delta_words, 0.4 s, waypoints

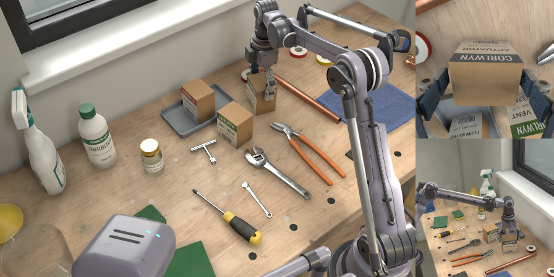R 114 815 927, 0 100 0, 31 0 -95, 92. Camera 1768, -3 74 67, 100 4 0

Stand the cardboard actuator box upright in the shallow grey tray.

R down 15 tipaway 0 open 1
